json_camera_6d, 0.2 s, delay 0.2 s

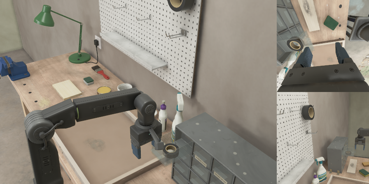R 28 197 1053, 3 85 53, -83 31 -46, 69. Camera 1046, 0 -84 -54
{"arm": {"position": [0.028, 0.197, 1.053], "rotation": [0.552, 0.427, -0.717, -0.834, 0.309, -0.458], "gripper": 0.069}}

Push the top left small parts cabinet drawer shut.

{"arm": {"position": [0.023, 0.237, 1.075], "rotation": [0.552, 0.448, -0.703, -0.834, 0.301, -0.463], "gripper": 0.069}}
